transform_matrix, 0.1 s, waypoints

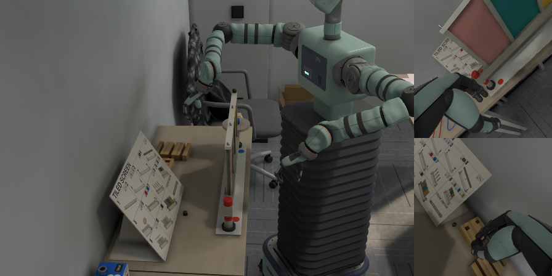R 541 -110 250, -8 15 -99, 98 -18 -10, 11, tips 12 30 105, 18 56 107, 3 53 108. L 361 356 202, 0 0 -100, -92 38 0, 41, tips 13 -13 105, 18 -66 106, 4 -66 105. Base. Camera 1043 1564 1146, -27 -83 -49, -94 33 -4
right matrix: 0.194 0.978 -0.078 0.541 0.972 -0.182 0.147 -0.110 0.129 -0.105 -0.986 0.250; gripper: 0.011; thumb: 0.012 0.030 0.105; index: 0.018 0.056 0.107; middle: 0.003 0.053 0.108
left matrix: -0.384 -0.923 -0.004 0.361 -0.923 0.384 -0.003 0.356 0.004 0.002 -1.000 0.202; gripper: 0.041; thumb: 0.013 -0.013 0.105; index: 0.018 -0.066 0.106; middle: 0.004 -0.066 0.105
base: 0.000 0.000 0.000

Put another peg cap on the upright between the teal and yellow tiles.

right matrix: -0.042 0.996 -0.080 0.489 0.994 0.050 0.098 -0.051 0.102 -0.075 -0.992 0.315; gripper: 0.000; thumb: 0.011 0.036 0.103; index: 0.018 0.053 0.106; middle: 0.003 0.048 0.106
left matrix: -0.383 -0.924 -0.005 0.361 -0.924 0.383 0.002 0.355 0.000 0.005 -1.000 0.202; thumb: 0.013 -0.011 0.104; middle: 0.004 -0.067 0.105
